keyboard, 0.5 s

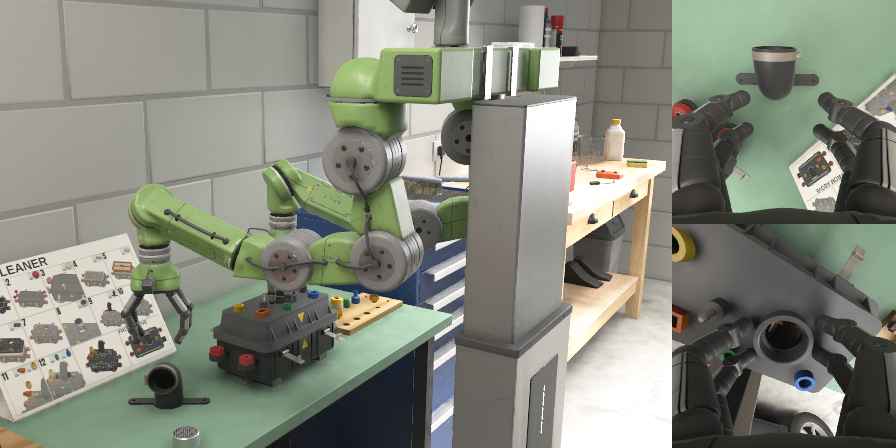R -114 536 1627, 0 100 -1, 9 1 100, 59, tips 19 -37 146, 18 37 146, -18 38 146, -18 -38 146. L -344 553 1419, 0 100 1, -100 0 -1, 65, tips 18 40 147, 18 -41 147, -18 -41 147, -18 40 147. Base. Camera 1480, 0 23 97, 100 -1 0

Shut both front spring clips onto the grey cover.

R> r22 L> x1
